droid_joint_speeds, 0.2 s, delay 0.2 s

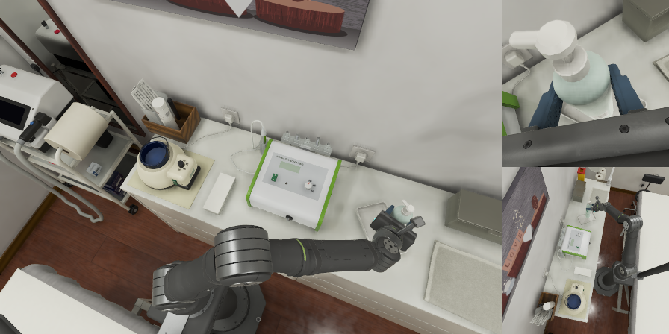R joints 61 39 81 73 34 85, 474 -565 215, 78 -29 -56, -35 -94 0, 55. Camera 77 -305 1114, 39 24 -89, 38 -92 -9

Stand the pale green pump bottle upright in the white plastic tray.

[-0.01, 0.12, -0.02, 0.14, -0.03, -0.17, 0.57]
